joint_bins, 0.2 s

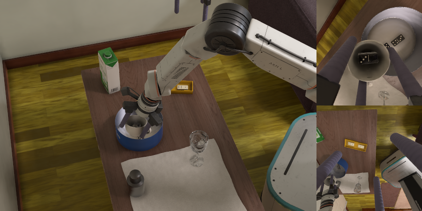R joints 134 -9 11 77 17 -66 33, 701 -73 319, 0 0 -100, 0 -100 0, 116. L joints 121 14 2 92 -63 -18 67, 702 367 117, 32 16 -93, 21 -97 -9, 75. Torso joints 452. Camera 63 1323 1581, 32 -56 -76, -87 -49 0

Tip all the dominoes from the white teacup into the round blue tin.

128 128 128 128 128 128 128 255 125 113 123 126 121 121 140 137 128
